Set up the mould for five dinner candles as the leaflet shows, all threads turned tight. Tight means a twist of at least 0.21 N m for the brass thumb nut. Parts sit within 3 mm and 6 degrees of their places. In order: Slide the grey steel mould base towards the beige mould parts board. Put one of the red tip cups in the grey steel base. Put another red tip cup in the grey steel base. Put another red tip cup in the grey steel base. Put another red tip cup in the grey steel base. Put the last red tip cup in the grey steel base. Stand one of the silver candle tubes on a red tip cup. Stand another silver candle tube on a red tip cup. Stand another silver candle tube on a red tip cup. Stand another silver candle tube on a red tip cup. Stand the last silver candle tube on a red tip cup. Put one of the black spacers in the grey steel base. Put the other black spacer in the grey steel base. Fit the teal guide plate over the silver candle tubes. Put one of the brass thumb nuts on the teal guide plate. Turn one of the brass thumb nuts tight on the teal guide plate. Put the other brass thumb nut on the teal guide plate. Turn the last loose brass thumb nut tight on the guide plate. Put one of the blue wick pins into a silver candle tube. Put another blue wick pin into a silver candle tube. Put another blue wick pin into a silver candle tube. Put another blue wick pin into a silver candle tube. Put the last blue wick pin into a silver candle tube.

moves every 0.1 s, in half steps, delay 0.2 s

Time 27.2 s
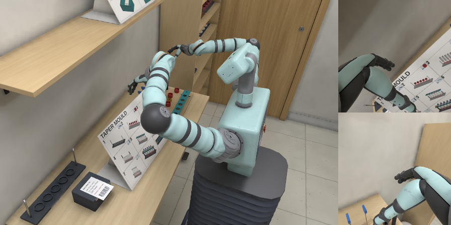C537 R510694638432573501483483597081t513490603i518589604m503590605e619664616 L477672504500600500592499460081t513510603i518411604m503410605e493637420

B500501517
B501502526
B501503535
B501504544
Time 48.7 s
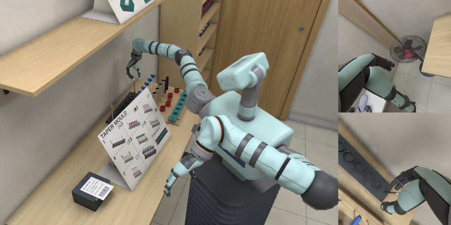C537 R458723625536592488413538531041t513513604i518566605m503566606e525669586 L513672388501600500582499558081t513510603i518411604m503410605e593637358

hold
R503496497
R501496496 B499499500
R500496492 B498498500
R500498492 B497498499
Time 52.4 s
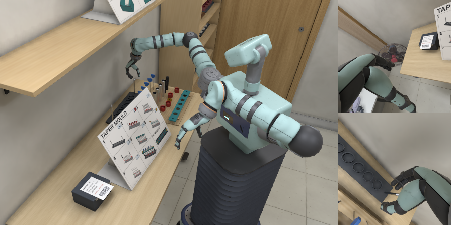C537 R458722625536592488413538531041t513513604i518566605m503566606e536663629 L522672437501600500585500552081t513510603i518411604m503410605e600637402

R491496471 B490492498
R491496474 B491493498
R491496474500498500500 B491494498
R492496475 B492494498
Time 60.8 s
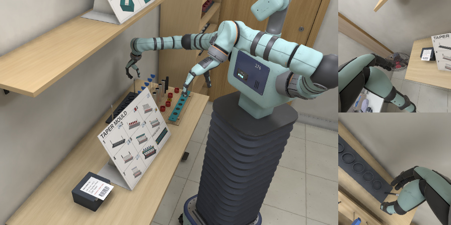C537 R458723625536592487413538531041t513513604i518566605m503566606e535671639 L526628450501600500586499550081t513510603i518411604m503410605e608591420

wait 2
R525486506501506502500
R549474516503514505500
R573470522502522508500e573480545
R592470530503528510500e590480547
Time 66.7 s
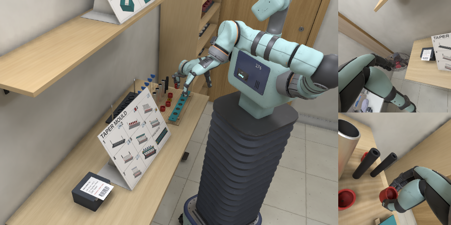C537 R522746649500600500472500596026t513519604i518557605m504557605e601685640 L526628451500600500586500550081t513510603i518411604m503410605e607591420

R446416479500478500500e460482526
R434422471500476500500e445484525
R426432465500474500500e433488523
R421440460500472500500
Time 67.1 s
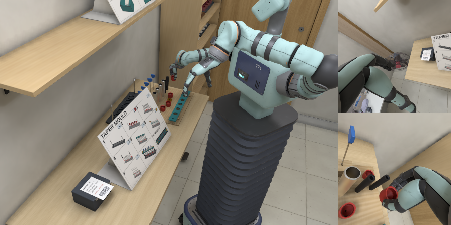C537 R512729645500600500460500591026t513519604i518557605m504557605e592681645 L526628451500600500586500550081t513510603i518411604m503410605e607591420

R418450455500470500500
R415458450500468500500
R417466445498468501500
R418474439498468501500
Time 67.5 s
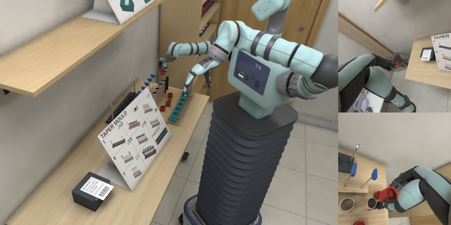C537 R494717636500600500440500580026t513519604i518557605m504557605e574679648 L526628451500600500586500550081t513510603i518411604m503410605e607591420

R417484437499466503500
R419492434499464503500
R423502432498462501500
R425510431498462501500
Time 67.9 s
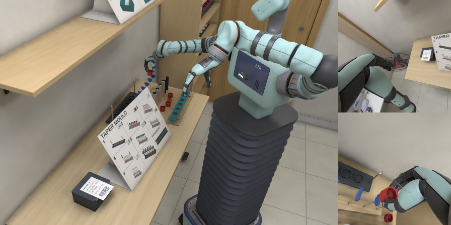C537 R475713623500600500422500562026t513519604i518557605m504557605e555678645 L526628451500600500586500550081t513510603i518411604m503410605e607591420

R428516429498464501500
R432524428498464501500
R435534429499462503500
R439542427499462503500
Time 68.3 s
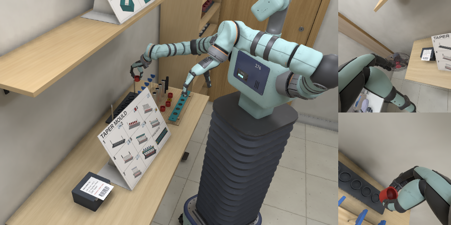C537 R458716607501600500408501538026t513519604i518557605m504557605e540680638 L525628451501600500586500550081t513510603i518411604m503410605e607591420

R444550428498464501500
R449560433498466501500
R455570436498466501500
R463578441498468501500
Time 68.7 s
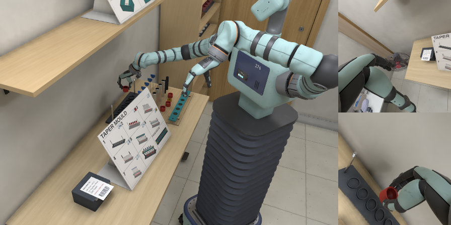C537 R444727592501600500401501511026t513519604i518557605m504557605e529684626 L526628450501600500586500550081t513510603i518411604m503410605e608591420

R473582453499478503500
R482582466499486503500
R494570478
R500552488
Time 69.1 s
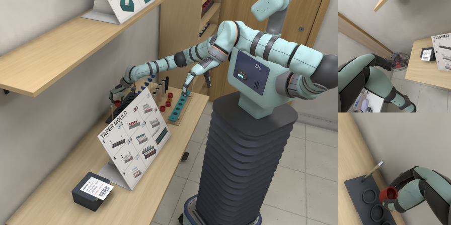C537 R435744580501600500400501491026t513519604i518557605m504557605e524689614 L525628450501600500586500550081t513510603i518411604m503410605e608591420

R504526495
R506506499
hold
hold
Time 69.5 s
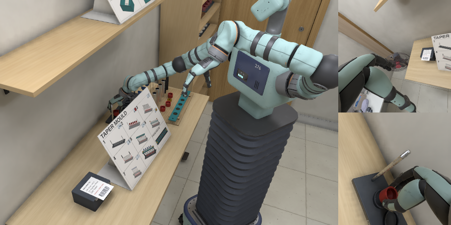C537 R434754578501600499401501489026t513519604i518557605m504557605e523692610 L526628450501600500586500550081t513510603i518411604m503410605e608591420

hold
hold
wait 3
R504496500498500501500
R506496499497500499500
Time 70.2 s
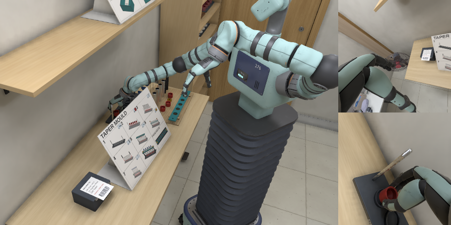C537 R435754578501600499401501489026t513519604i518557605m504557605e523692610 L526628450501600500586499550081t513510603i518411604m503410605e608591420

R506498499
R503502498
R502506499
R502506499t502514497m499495499
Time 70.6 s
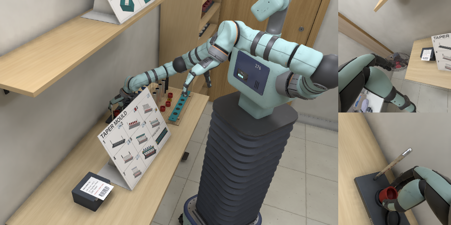C537 R435755578501600498401501489026t513519604i518557605m504557605e524692610 L526628451501600500586500550081t513510603i518411604m503410605e608591420

R502504499
R503502501
hold
R504498500
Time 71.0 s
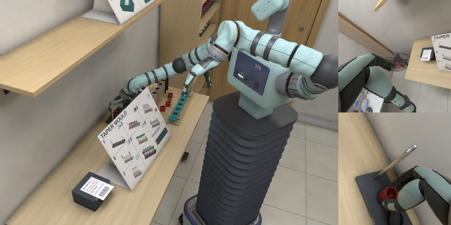C537 R435757578501600498401501489026t514519604i518557605m502557606e523692609 L526628450501600500586499550081t513510603i518411604m503410605e608591420

hold
hold
Rt501510498i500493499m501497499
Rt500503500i500498500m500499500
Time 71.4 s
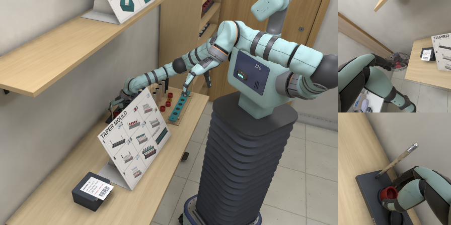C537 R435757578501600498401501489025t514519604i518558605m502557606e524692609 L526628451501600500586499550081t513510603i518411604m503410605e608591420

Rt500499500i500501500m500501500
Rt500499500m500501500
Rt500498500i500502500m500502500
Rt500498500i500502500m500502500
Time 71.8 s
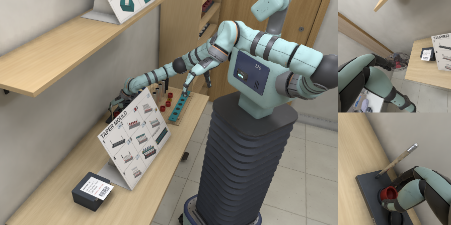C537 R435757578501600498401501489029t514517605i518560606m502559606e524692609 L526628450501600500586500550081t513510603i518411604m503410605e608591420

Rt500495500i500506500m500507500
R502496499
Rt499498500
Rm501501500
R502492499t499499500m501501500
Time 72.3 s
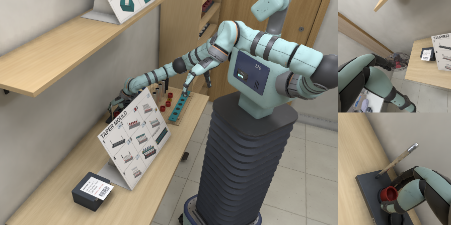C537 R435757578501600498401501489039t513513605i518565606m502565606e524692609 L526628450501600500586500550081t513510603i518411604m503410605e608591420

R503478501
R503458501
R506434503
R514416508500498500500
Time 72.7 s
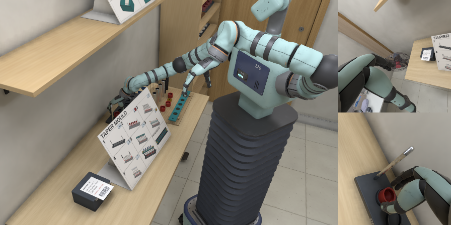C537 R435751578501600498401501489041t513513605i518566606m503566606e524691611 L526628450501600500586499550081t513510603i518411604m503410605e608591420

R527410522500494500500
R540410537500490500500
R552418549500488500500
R562430554500486500500
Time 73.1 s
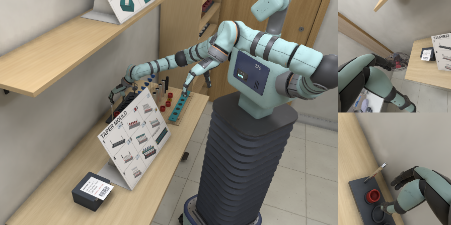C537 R440734583500600498401500485041t513512605i518566606m503566606e528685624 L525628450501600500586499550081t513510603i518411604m503410605e608591420

R569440559500484500500
R575448560499486498500
R579456560501488497500
R582462561502490499500
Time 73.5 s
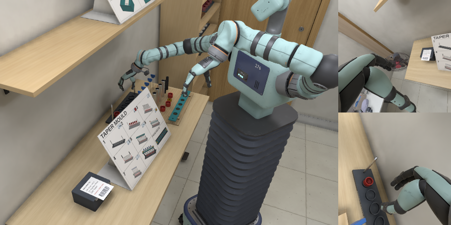C537 R454721596500600499403500475041t513512605i518566606m503566606e540673641 L526628451501600500586499550081t513510603i518411604m503410605e608591420

R585466557
R589470557
R594476554499506498500e602482528
R596480548500512500500
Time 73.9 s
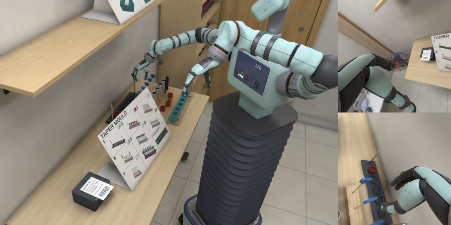C537 R473713609500600499404500471041t513512605i518566606m503566606e559662653 L526628450501600500586499550081t513510603i518411604m503410605e608591420

R599488539502516499500
R601498526502520499500e613522492
R593518508500522500500e605552473
R577540492500524500500e584556465
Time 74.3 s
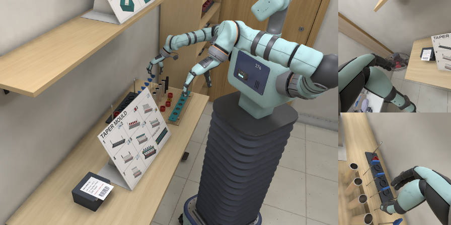C537 R497712618500600499401499484041t513512605i518566606m503566606e583664654 L526628451501600500586499550081t513510603i518411604m503410605e607591420

R555564479501526497500e561568457
R537584472501530497500
R523596472500532500500
R512598477500530500500
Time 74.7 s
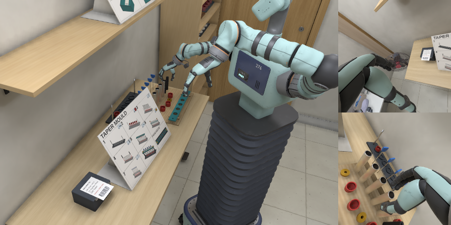C537 R507725614500600500400500502041t513512605i518566606m503566606e598680644 L526628451500600500586500550081t513510603i518411604m503410605e607591420

R506596483500526500500
R505588488502520499500
R503568494502510499500
R502548499
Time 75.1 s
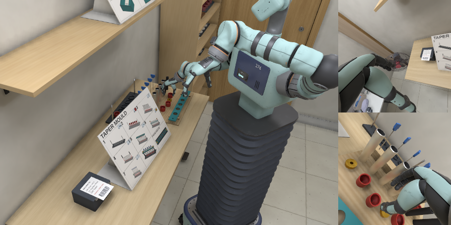C537 R509747611500600500403500522041t513512605i518566606m503566606e602696628 L526628450500600500586500550081t513510603i518411604m503410605e607591420

R503524501
hold
hold
R500496500
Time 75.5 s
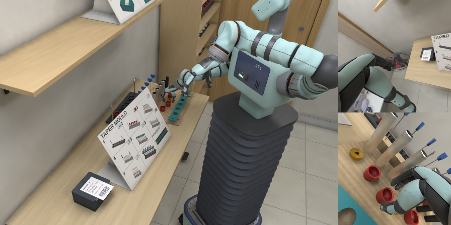C537 R509754610500600500403500523041t513512605i518566606m503566606e602698625 L526628451500600500586500550081t513510603i518411604m503410605e607591420

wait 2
R500496500
R498496501
hold
R500498500
hold
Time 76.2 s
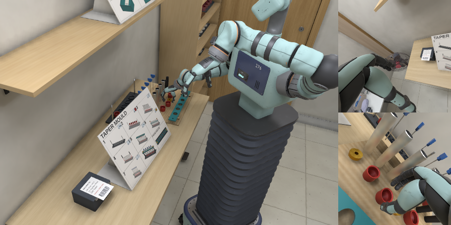C537 R509754611500600500403500523041t513512605i518566606m503566606e602698626 L526628451500600500586500550081t513510603i518411604m503410605e607591420

hold
R501504497
R500510496
R501512497
R500510500t500503500i500496500m500496500
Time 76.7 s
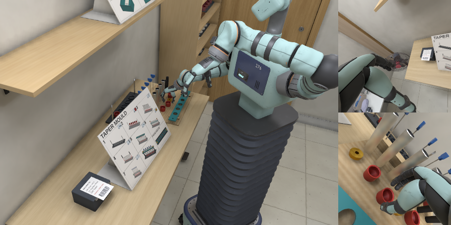C537 R509756610500600500403500523041t513512605i518566606m503566606e602699625 L526628450500600500586500550081t513510603i518411604m503410605e607591420

R500506500t500505500i500494500m500494500
R502504499t500506500i500493500m500494500
Rt500505500i500493500m500493500
Rt500505499i500493499m500493499
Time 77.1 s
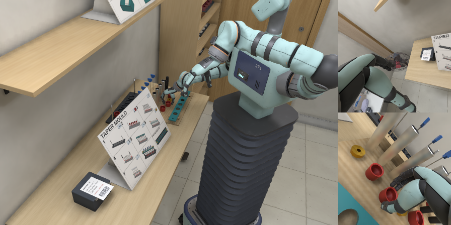C537 R509758610500600500403500523032t513516605i518560606m503561606e601699624 L526628450500600500586500550081t513510603i518411604m503410605e607591420

Rt500500499i500498499m500493499
R500496500t500503499i500496499m500498499
R500484500t501510499i500494499m500498499
R502472499t501516497i499492498m500498498
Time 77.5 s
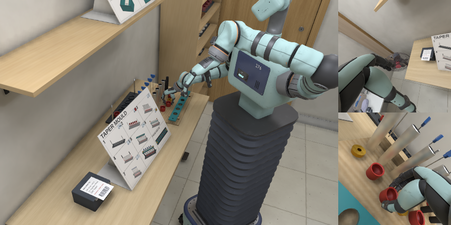C537 R508758610500600500403500523028t513516604i518556605m503556606e601699624 L526628450500600500586500550081t513510603i518411604m503410605e607591420

R502464499t501517497i499491498m500496499
R500460500i499490497m500495498
R502472499
hold
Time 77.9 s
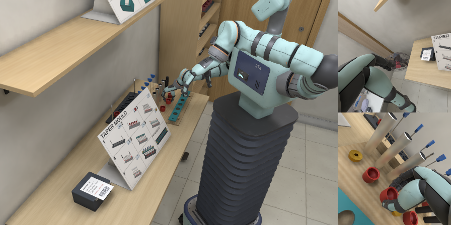C537 R509751610500600500403500523026t512519604i518557606m503557605e602698626 L526628450500600500586500550081t513510603i518411604m503410605e607591420

hold
R500498500
R500494500
R500474500
R498450501
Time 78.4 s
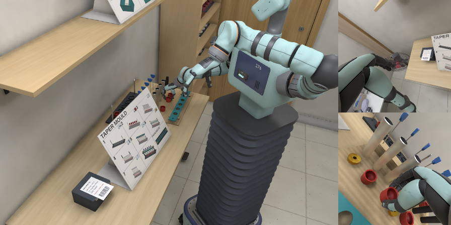C537 R509750610500600500403500523026t512518605i518556605m503557605e602698626 L526628450500600500586500550081t513510603i518411604m503410605e607591420

R493428504500498500500e489480529
R487412510500496500500e477472544
R474408515498492501500
R460408519498490501500
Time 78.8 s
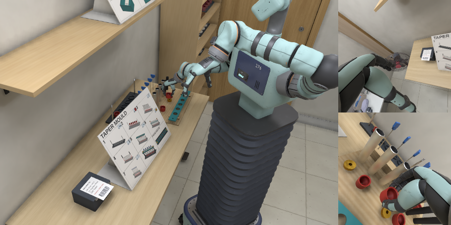C537 R507738611500600500403500522026t512518605i518556605m503557605e599694632 L526628450500600500586500550081t513510603i518411604m503410605e607591420

R445416521500490500500
R432430522500492500500
R418448518498494501500
R408466512
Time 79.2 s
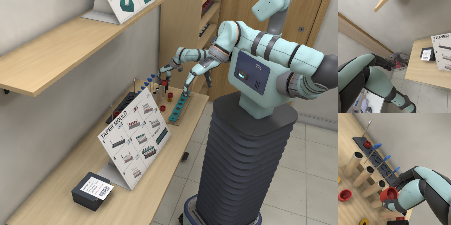C537 R497719615500600499401500515026t512518605i518556605m503557605e585686643 L526628451500600500586500550081t513510603i518411604m503410605e607591420

R403486501500502500500
R402506490500506500500
R406522478498512501500
R414534467499516503500
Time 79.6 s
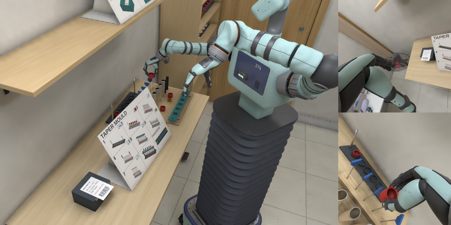C537 R473714617501600498401501515026t512518605i518556605m503557605e563684644 L526628451500600500586500550081t513510603i518411604m503410605e607591420

R422544458501520502500
R428550452501524502500
R436556447499528503500
R443562443499530503500
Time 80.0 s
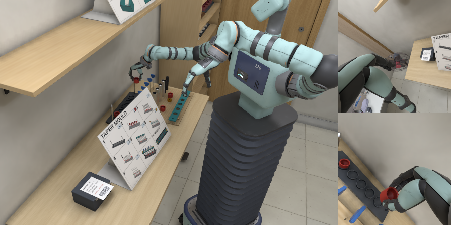C537 R456723610501600497404501528026t512518605i518556605m503557605e544690632 L525628451501600500586500550081t513510603i518411604m503410605e608591420

R451568441499528503500
R458574441499526503500
R470576448501522502500
R479574457501514502500
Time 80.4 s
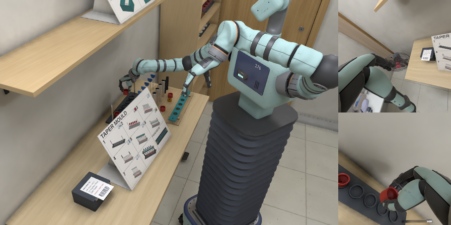C537 R443737598499600496412501548026t512518605i518556605m503557605e533697614 L525628450501600500586500550081t513510603i518411604m503410605e608591420

R489562469
R497546483
R503524494
hold
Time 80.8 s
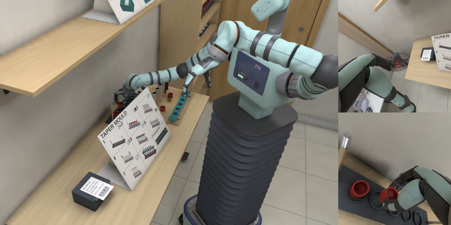C537 R438752591499600497417501556026t512518605i518556605m503557605e529699604 L525628450501600500586499550081t513510603i518411604m503410605e608591420

hold
hold
hold
hold
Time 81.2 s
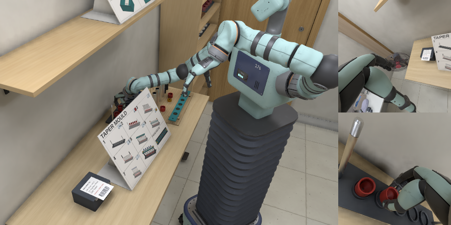C537 R439754590498600497417500556026t512518605i518556605m503557605e529699604 L526628450501600500586500550081t513510603i518411604m503410605e608591420

R503496498
hold
R503496498
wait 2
R503500501
R503504501499500498500
R502506499t501515496m501496499
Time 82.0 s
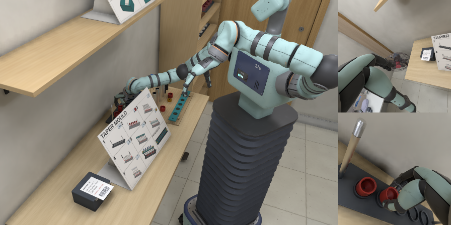C537 R439754590498600497417500556026t512518605i518556605m503557605e529700604 L526628450501600500586500550081t513510603i518411604m503410605e608591420

R502504499
R503504501
R503504501
hold
